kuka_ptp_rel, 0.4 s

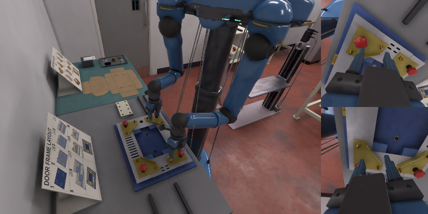R joints -7 -32 137 0 -105 -73, 234 -199 113, -1 -1 -100, 98 -18 -1, 50. L joints -29 0 112 0 -111 111, 383 52 112, 1 0 -100, 99 -13 1, 50. Torso joints 804. Base. Camera 874 281 861, -64 -43 -64, -58 81 3

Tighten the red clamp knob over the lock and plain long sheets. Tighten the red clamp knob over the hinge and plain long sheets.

R: PTP_REL {A1 3.64, A2 -7.16, A3 3.01, A4 -0.07, A5 4.44, A6 -51.09}
L: PTP_REL {A1 0.61, A2 -4.81, A3 4.99, A4 0.45, A5 -0.13, A6 38.05}
